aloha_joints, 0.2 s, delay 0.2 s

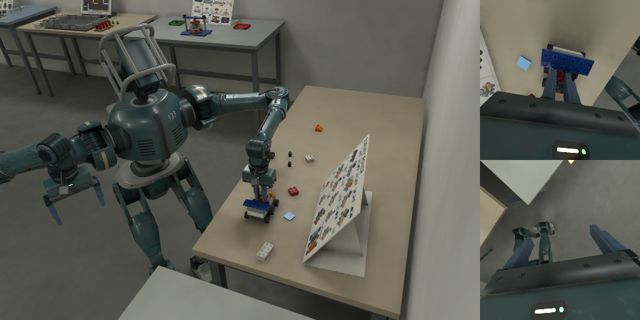R joints 140 69 -110 104 -66 112 -143, 369 -361 306, 0 0 -100, 0 -100 0, 110. L joints 100 46 -102 105 95 -84 -2, 453 201 97, 0 1 -100, -86 -51 -1, 14. Torso joints 304. Base. Camera 1295 -411 996, -69 44 -58, 58 81 -7
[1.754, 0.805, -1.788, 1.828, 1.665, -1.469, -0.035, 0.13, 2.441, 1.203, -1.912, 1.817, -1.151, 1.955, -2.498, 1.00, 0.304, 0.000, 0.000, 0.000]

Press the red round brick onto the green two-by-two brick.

[1.753, 0.805, -1.788, 1.829, 1.664, -1.467, -0.034, 0.24, 2.441, 1.203, -1.912, 1.817, -1.151, 1.955, -2.498, 1.00, 0.304, 0.000, 0.000, 0.000]
